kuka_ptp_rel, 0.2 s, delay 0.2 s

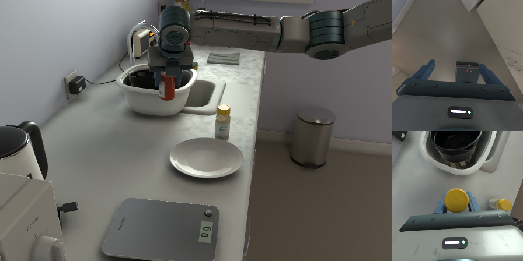R joints 25 59 56 20 -89 80, 456 -882 181, -17 -49 -86, -94 33 -1, 42. L joints 47 0 67 0 -114 0, 724 239 183, 0 0 -100, 0 -100 0, 110. Torso joints 927. Camera 951 -22 572, -50 -72 -48, -83 56 2

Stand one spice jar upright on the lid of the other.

R: PTP_REL {A1 -2.06, A2 1.17, A3 1.32, A4 2.70, A5 -4.42, A6 8.08}
R: GRIP(31.9)
L: PTP_REL {A1 -0.05, A2 0.04, A3 0.05, A4 0.03, A5 0.00, A6 -0.01}
